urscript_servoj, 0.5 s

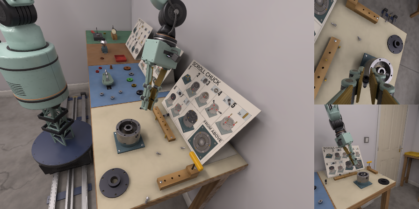R joints 94 45 98 -36 46 -117, -167 -786 1027, -42 7 -90, -69 62 37, 14. Torso joints 220. Base. Camera -640 -920 1419, 77 15 -62, 27 -96 9
servoj([1.6385, 0.7815, 1.7034, -0.6276, 0.8107, -2.0482])
rq_move(234)
set_torso([0.220])
set_base([0.000, 0.000, 0.0000])

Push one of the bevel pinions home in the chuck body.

servoj([1.7406, 0.9858, 1.2402, -0.3802, 1.3066, -2.5248])
rq_move(254)
set_base([0.000, 0.000, 0.0001])
